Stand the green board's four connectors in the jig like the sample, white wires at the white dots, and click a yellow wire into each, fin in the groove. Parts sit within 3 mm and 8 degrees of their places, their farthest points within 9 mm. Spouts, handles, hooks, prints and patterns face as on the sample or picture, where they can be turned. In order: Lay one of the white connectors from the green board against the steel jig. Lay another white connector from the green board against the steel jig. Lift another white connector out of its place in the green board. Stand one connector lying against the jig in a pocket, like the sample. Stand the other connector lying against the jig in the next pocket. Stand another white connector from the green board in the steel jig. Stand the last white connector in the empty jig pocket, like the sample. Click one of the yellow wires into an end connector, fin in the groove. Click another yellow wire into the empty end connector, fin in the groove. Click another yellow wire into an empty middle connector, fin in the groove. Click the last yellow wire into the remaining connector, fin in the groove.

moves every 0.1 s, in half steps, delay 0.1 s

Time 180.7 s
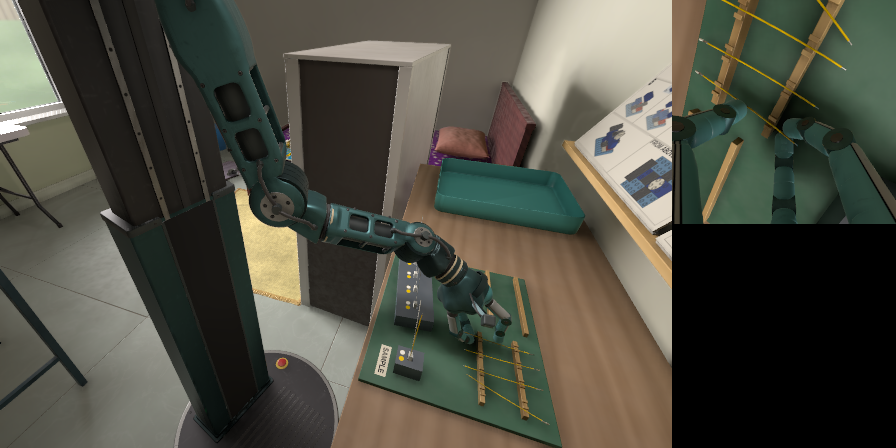C534 R573636354533593486414536536027t500452653i507504653m493504653e478562366

R508468498
R514460495
R516458493
R520458493500500498500
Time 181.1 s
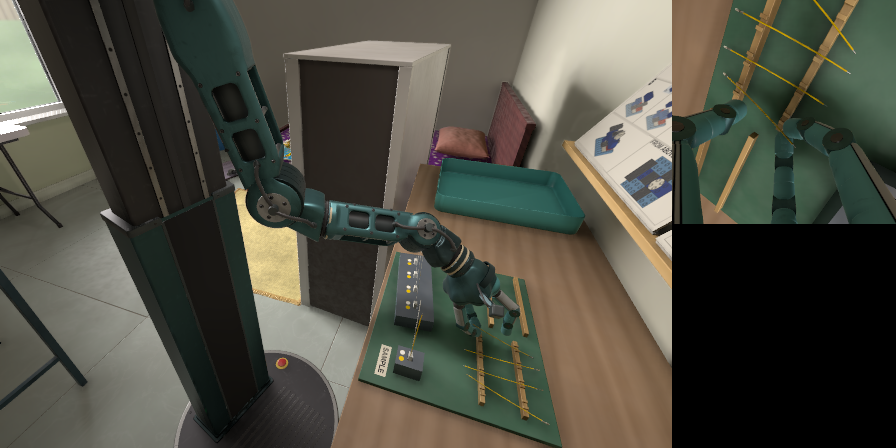C534 R574630354534593486414537536027t500452653i507504653m493504653e477562365

R523458491
R527458488498500498500
R531460488
R529464490500500498500
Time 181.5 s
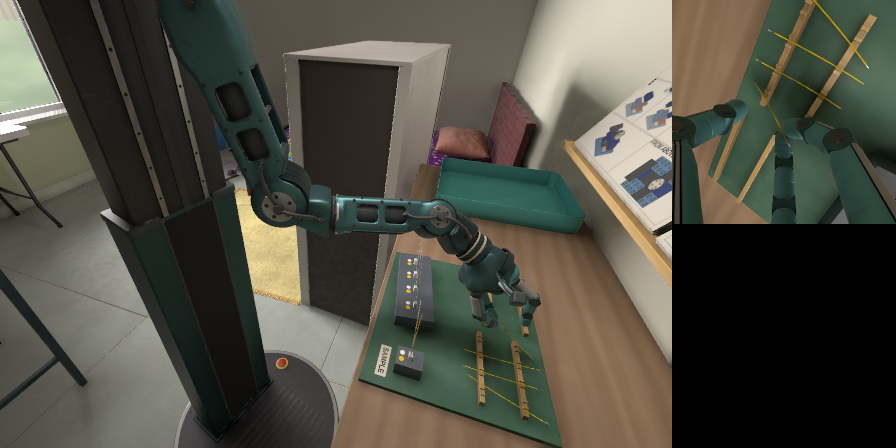C534 R579621352535593486415538536027t500452653i507504653m493504653e479562365

R529470490
R525478490
R521482491
R514488493
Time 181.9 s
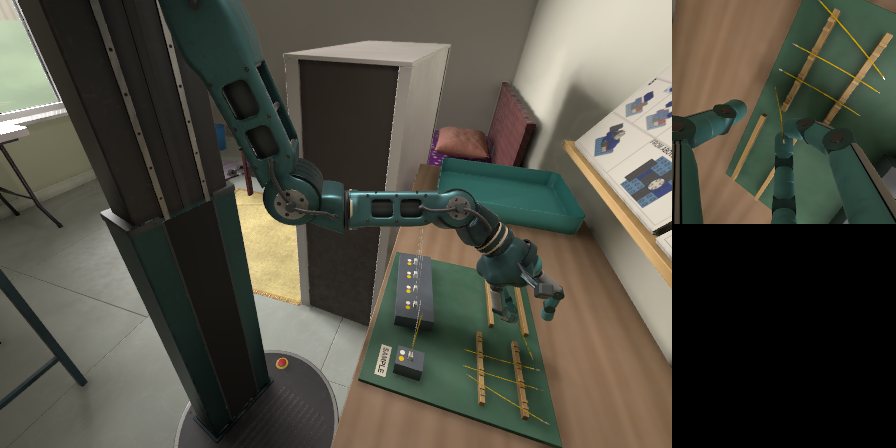C534 R586614349536592486415539535027t500452653i507504653m493504653e484560364

R510492495
R506496500
hold
hold
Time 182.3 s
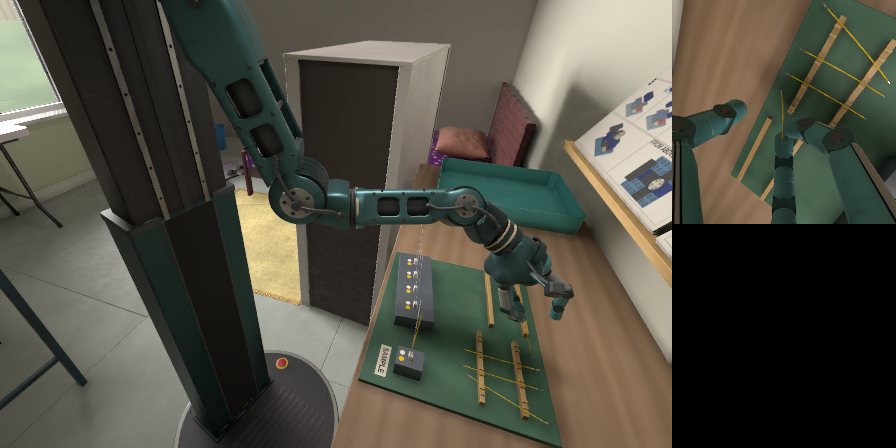C534 R588612349536592486415538536027t500452653i507504653m493504653e487559364

hold
Rt500520501
Rt500516503
Rt500516502
Rt500519499
